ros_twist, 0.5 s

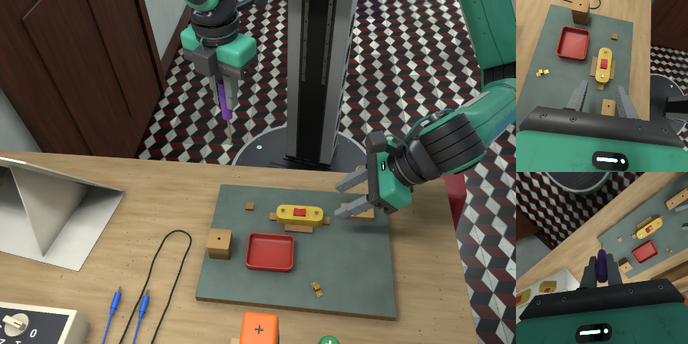R 501 -30 244, 0 0 -100, 25 97 0, 16. L 541 196 98, 14 -65 -75, -98 -21 0, 48. Camera 993 222 700, -59 -24 -77, -33 94 -4

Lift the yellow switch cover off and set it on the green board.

right_twist: {linear: {x: -0.047, y: -0.176, z: 0.037}, angular: {x: 0.00, y: 0.00, z: 0.00}}
right_gripper: {position: 0.000}
left_twist: {linear: {x: 0.026, y: -0.129, z: -0.031}, angular: {x: 0.00, y: 0.00, z: 0.00}}
left_gripper: {position: 0.048}
